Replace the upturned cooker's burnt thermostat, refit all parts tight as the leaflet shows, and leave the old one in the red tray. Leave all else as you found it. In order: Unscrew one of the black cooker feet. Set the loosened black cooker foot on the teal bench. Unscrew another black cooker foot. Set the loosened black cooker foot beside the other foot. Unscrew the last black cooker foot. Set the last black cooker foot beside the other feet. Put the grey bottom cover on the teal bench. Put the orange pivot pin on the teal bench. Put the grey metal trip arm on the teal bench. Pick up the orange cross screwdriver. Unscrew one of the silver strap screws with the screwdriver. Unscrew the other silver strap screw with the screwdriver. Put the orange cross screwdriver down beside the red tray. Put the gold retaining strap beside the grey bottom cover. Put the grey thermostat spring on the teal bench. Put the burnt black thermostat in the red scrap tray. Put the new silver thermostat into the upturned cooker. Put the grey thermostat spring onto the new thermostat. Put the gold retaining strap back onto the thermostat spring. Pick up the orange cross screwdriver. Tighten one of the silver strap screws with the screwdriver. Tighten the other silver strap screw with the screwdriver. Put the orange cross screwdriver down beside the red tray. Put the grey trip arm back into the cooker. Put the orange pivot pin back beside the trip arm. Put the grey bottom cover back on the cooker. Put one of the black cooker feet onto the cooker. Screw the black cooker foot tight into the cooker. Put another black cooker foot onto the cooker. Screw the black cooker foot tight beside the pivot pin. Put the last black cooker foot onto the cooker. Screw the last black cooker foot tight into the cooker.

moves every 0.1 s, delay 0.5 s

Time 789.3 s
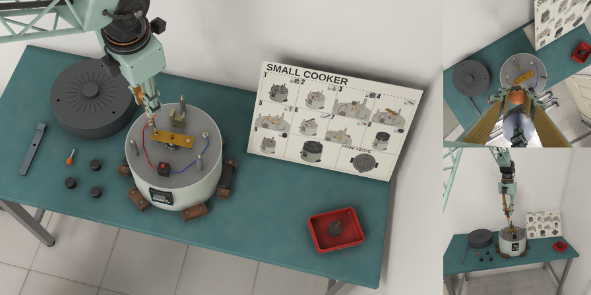C564 R457757400503600500557499418032e390610324

R500503501500541500500
R500503501500541500500
R501503501500541500500
R501503501500541500500
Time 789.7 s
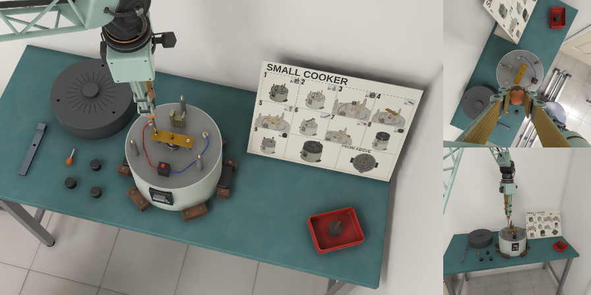C564 R457757401502600499500499400032e390611325

R501503500500541500500
R501503500500540500500
R501503500500541500500
R501503500500541500500
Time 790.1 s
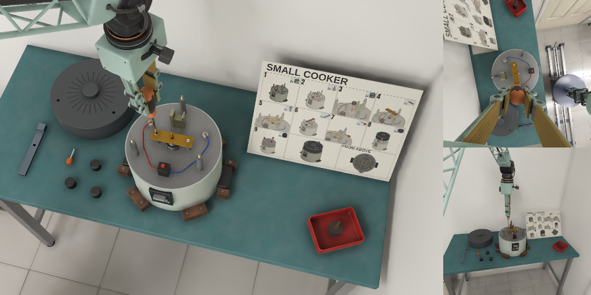C564 R457757402501600498443499418032e391612326

R501503500500541501500
R502503500500541501500
R501503500500538501500
R500503500500524500500
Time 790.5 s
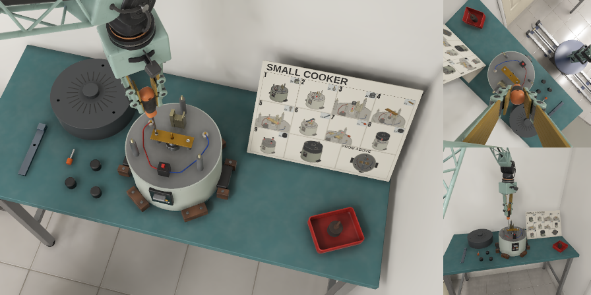C564 R458757402500600498407499464032e392613326

R500503499500509500500
R500503500
hold
hold
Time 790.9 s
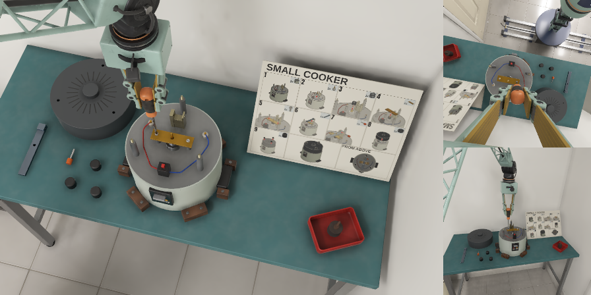C564 R459757402498600499403499524032e393613326

R500499499
R500495499500497500500
R499494500500483500500
R499497501500469500500
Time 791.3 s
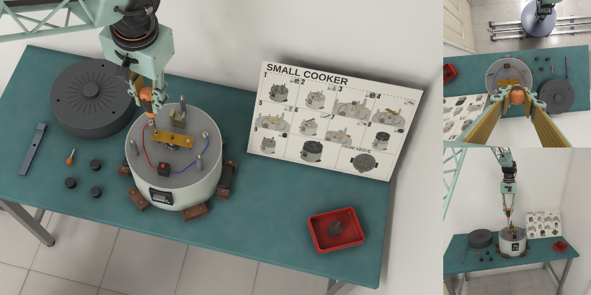C564 R459757402498600499410499544032e393613326

R499500501500462500500
R499500500500460500500
R498499499500460500500
R498500500500461500500
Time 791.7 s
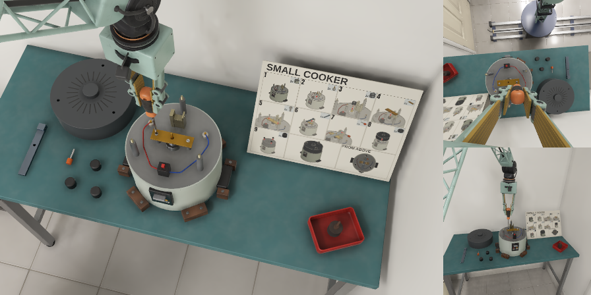C564 R459756402498600499410499543032e392613326

R499499500499461500500
R499499499499460500500
R499500499500460500500
R499500499500460500500
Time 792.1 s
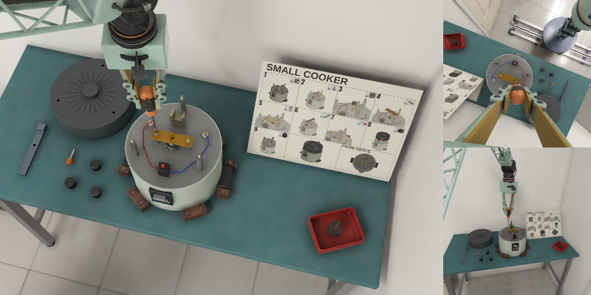C564 R458756402499600499400499492032e392612326

R499500499500460500500
R499500499500460500500
R500500498500460500500
R500499498500460500500
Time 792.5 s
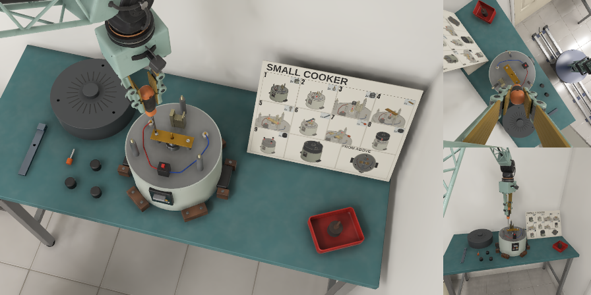C564 R458755402500600498422499437032e391612326

R500499499500460500500
R500500499500460500500
R501500499500460500500
R501500499500460500500
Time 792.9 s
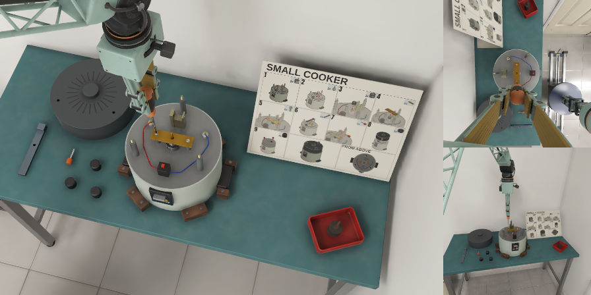C564 R457756401502600498471499404032e390611325

R501500499500460500500
R501500499500460500500
R501500499500461500500
R501500499500460500500
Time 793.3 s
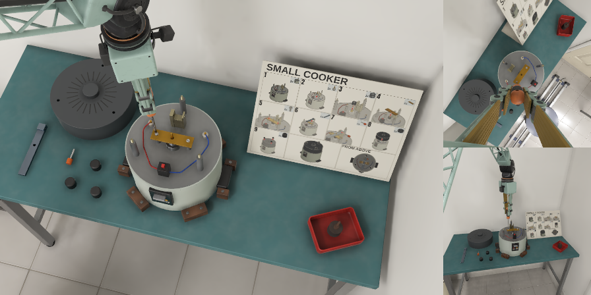C564 R457755401502600500531499405032e389610324

R501500499500460500500
R501499499500460500500
R502499500500460500500
R502500500500460500500
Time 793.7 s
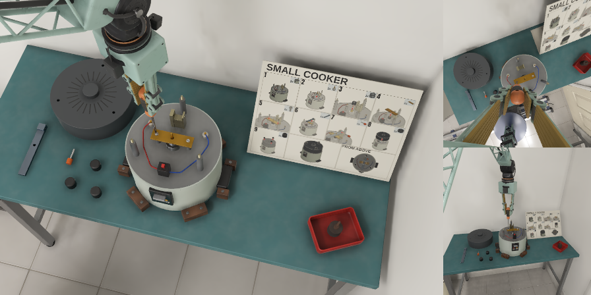C564 R458756400502600501579499439032e390610323

R502500500500460500500
R501500501500460500500
R501500501500460499500
R501500501500460499500
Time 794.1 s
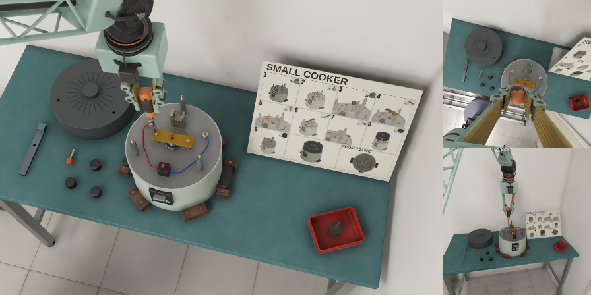C564 R458755400501600502600499494032e390610323

R501499501500460500500
R501500501500463500500
R500501501500477500500
hold
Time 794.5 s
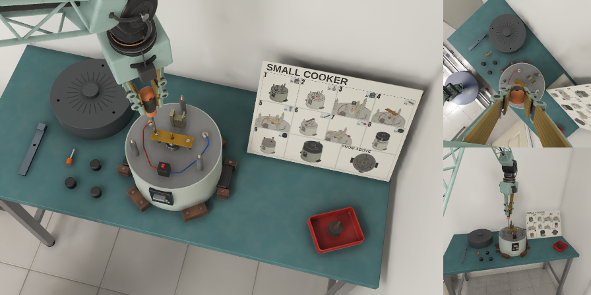C564 R459755400500600502585499552032e391610323

R500499500501499500500
hold
hold
hold
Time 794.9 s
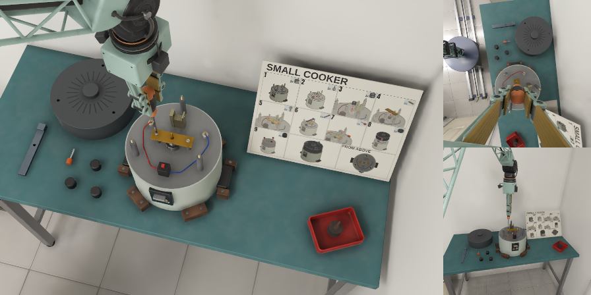C564 R459755401499600502542499591032e392611324

R499501499
R499504499
R500507500500503500500
R500505500500517500500
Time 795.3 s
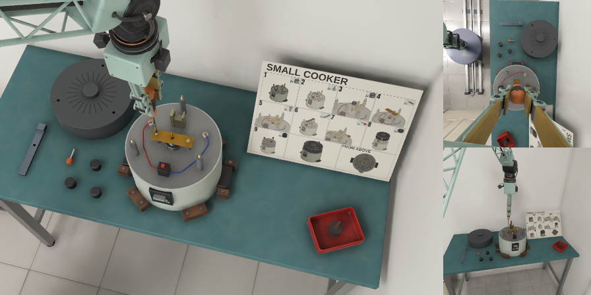C564 R459755401499600502536498593032e392611323

R499502499500531500500
R499503499500539500500
R499503500500541501500
R500502500500540501500
